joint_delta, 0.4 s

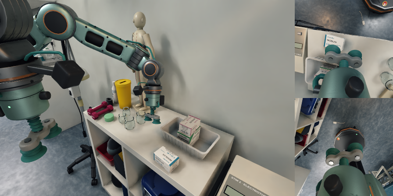R joints 149 3 54 100 47 -53 9, 458 -18 1099, 0 0 -100, 0 -100 0, 40. L joints 123 8 -8 68 -39 -55 58, 653 249 941, -5 -33 -94, -61 76 -23, 40. Torso joints 619. Camera 628 -211 1271, 2 89 -45, 100 -3 -3

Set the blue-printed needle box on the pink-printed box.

R500500501501500500501500 L397499555411538525527500
